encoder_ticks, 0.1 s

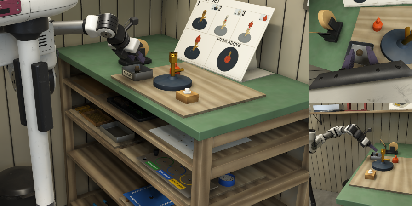R joints -69 96 74 136 119 81 -72, 724 4 88, 74 3 -67, 3 -100 0, 36. Torso joints 536. Base. Camera -562 -996 556, 76 54 -37, 59 -81 2
1268,3144,2884,3598,3406,2970,1224,36,536,0,0,2048

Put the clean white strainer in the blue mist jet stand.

1311,3171,2852,3643,3376,3023,1154,46,536,0,0,2048
